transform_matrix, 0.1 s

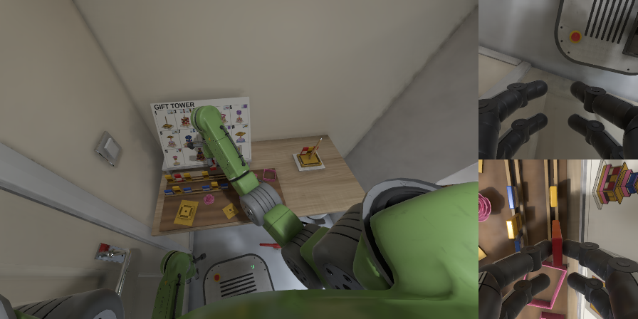R 538 -15 1020, 9 -1 -100, 99 -12 9, 4, tips 18 -11 147, 18 10 147, -18 16 147, -18 -16 146. L 196 191 678, 0 0 -100, -98 -20 0, 21, tips 18 18 146, 18 -18 147, -18 -18 147, -18 18 147. Base. Head -14 53. Camera 104 -17 1596, 58 -14 -80, -24 -97 0
right matrix: 0.117 0.989 0.085 0.538 0.993 -0.117 -0.009 -0.015 0.001 0.086 -0.996 1.020; gripper: 0.004; thumb: 0.018 -0.011 0.147; index: 0.018 0.010 0.147; middle: -0.018 0.016 0.147; ring: -0.018 -0.016 0.146
left matrix: 0.197 -0.980 0.001 0.196 -0.980 -0.197 0.002 0.191 -0.002 -0.001 -1.000 0.678; gripper: 0.021; thumb: 0.018 0.018 0.146; index: 0.018 -0.018 0.147; middle: -0.018 -0.018 0.147; ring: -0.018 0.018 0.147
base: 0.000 0.000 0.000
head: -0.242 0.930

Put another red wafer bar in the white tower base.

right matrix: 0.117 0.989 0.086 0.537 0.993 -0.117 -0.009 -0.016 0.001 0.086 -0.996 1.021; gripper: 0.000; thumb: 0.018 -0.004 0.145; index: 0.018 -0.001 0.143; middle: -0.018 0.017 0.147; ring: -0.018 -0.017 0.146
left matrix: 0.197 -0.980 0.001 0.196 -0.980 -0.197 0.003 0.191 -0.003 -0.002 -1.000 0.678
